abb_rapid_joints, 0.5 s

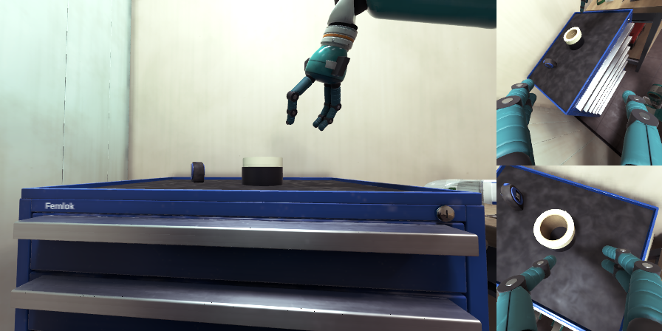R joints 115 60 -48 96 -97 91 -53, 596 -102 160, 49 25 -83, 43 -90 -2, 69, tips 0 -44 145, 12 42 147, -12 42 147. L joints -2 96 100 126 -54 93 -97, 291 283 264, 64 -41 -65, -75 -50 -43, 126, tips 0 75 145, 12 -74 147, -12 -74 147. Torso joints 398. Camera 186 7 39, 100 8 3, 8 -100 0
T_ROB_R: MoveAbsJ [114.6,59.7,-47.9,96.2,-97.0,91.3,-52.6], vmax, fine, tool0;
T_ROB_R: g_MoveTo 68.7;
T_ROB_R: Set_thumb [0.0,-43.5,145.5];
T_ROB_R: Set_index [11.5,42.3,146.8];
T_ROB_R: Set_middle [-11.5,42.2,146.8];
T_ROB_L: MoveAbsJ [-1.6,96.5,99.9,126.4,-53.5,92.9,-96.5], vmax, fine, tool0;
T_ROB_L: g_MoveTo 126.1;
T_ROB_L: Set_thumb [0.0,75.2,145.4];
T_ROB_L: Set_index [11.5,-74.1,146.5];
T_ROB_L: Set_middle [-11.5,-74.1,146.5];
Set_torso [397.7];

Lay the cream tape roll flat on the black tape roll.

T_ROB_R: MoveAbsJ [114.8,60.6,-47.2,97.0,-95.9,92.2,-52.5], vmax, fine, tool0;
T_ROB_R: g_MoveTo 70.1;
T_ROB_R: Set_thumb [0.0,-43.6,145.4];
T_ROB_R: Set_index [11.5,43.1,146.8];
T_ROB_R: Set_middle [-11.5,43.0,146.8];
